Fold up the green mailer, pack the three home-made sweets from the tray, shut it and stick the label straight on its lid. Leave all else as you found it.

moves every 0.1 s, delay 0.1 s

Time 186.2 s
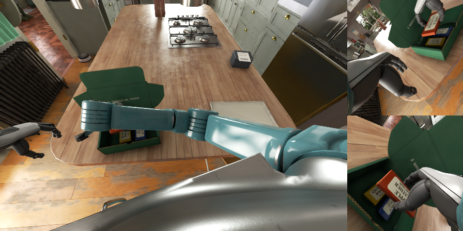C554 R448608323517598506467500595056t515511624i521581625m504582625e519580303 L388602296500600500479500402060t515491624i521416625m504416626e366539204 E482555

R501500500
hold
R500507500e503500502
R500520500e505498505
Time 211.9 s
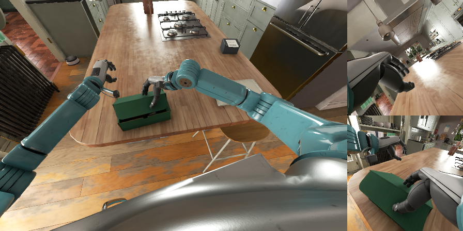C554 R471598345452584477451496587067t515506624i521587626m504588625e574577313 L429591379507573568512567427028t516476625i521433626m504433626e398580261 E482555

Rt500504500 L524517507482505493500t500498500i500501500m500501500
Rt500503500 L524518507483507493500i500499500
L522521506483508493500i500498500
Rt500502500i500501499 L519524504484509494500i500499500
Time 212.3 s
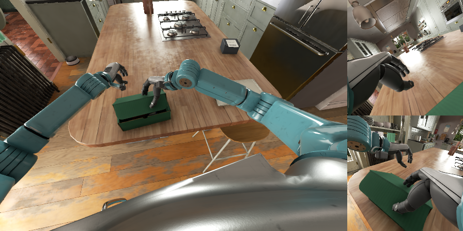C554 R471598345452584477451496587066t516506624i521586626m504588625e574577313 L440599381519586547511546412024t516473625i521434625m504434625e400572270 E482555

Rm500499500 L514526503484509494500
Rt499501500 L510529502484510493500
Ri500501500 L506530501485511493500
L503531501486511494500
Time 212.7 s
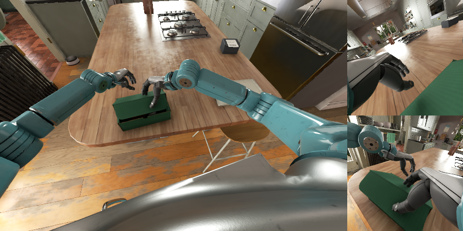C554 R471598345452584477451496587067t516505624i521587625m505588625e574577313 L446613381533592520499521402024t516473625i521434625m504434626e407563279 E482555

Rt500501500 L503524500490509495500
Ri500501500 L503512499495505497500
L501504500
Rt499500500
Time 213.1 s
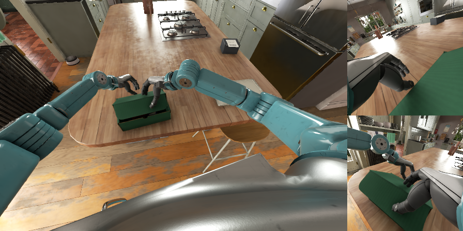C554 R471598345452584477451496587068t516505624i521588625m505588625e574577313 L447619380538592508492512401024t516473625i521434625m504434626e416564283 E482555

L500500500
Rt499501500 L500500500500500500500
R500501499t499502500i500499500 L500500499
Rt499503500 L501500496
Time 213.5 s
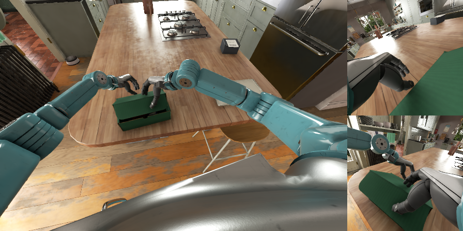C554 R471598345452584477451496587068t516505624i521588625m505588625e574577313 L447619380538592508491512401024t516473625i521434625m504434626e416564283 E482555

R500502499501501500500 L502500493500501500500
R500506501505501501500
R499511503508500503500t500502500 L501501497
R499513506508500503500t500501500
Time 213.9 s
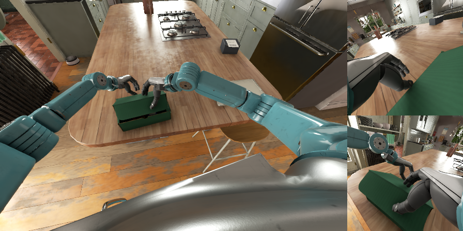C554 R471600346450585482452490587068t516505624i521587625m505588625e575579312 L447619378538592508491512401021t515470624i521434625m504434626e413564282 E482555

R498514507506500503500i500501500 Lt500503500
R498513507505500502500 Lt500504500
R498512506504500502500 Lt500505500
R499508504t499505500i500499500
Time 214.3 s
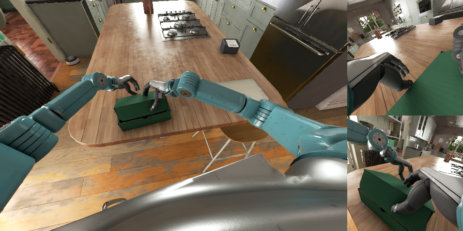C554 R470605348447584488452482586071t517502624i521588625m505587625e575582309 L447619378538592508491512401021t515470624i521434625m504434626e413564282 E482555

Rt498507500i500498500 Lt501506501
R500502502t498509500i500497500m499498500 Lt501507501
hold
Rt499506501i500500501 Lt501508501
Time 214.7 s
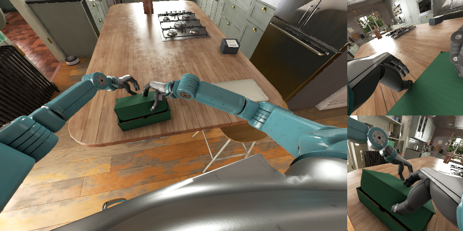C554 R470605349447584488452482586069t516503624i521586625m505588625e575582309 L447618378538592508491512401022t515471624i521434625m504434626e413564282 E482555

Rm500499500
Rt499505501i500501500
R500504501502500500500t499506500
R500509501506500502500t499511500i500497500m499498500 Lt501507502
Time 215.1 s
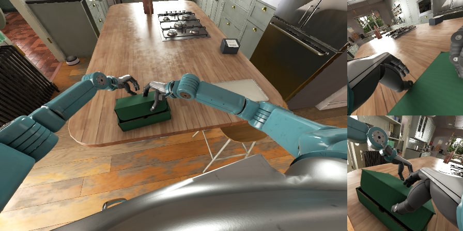C554 R470606349447584489452481586070t516502624i521586626m505587625e575582309 L447618378538592508490512401023t515472624i521434625m504434626e413564282 E482555

R501513500510500504500t499512500m499497500 Lt502507502
R502515497511500505500
R502513495508500503500t500505500m500499500 Lt502507501
R501509496500501500500t500499500i500501500m500499500
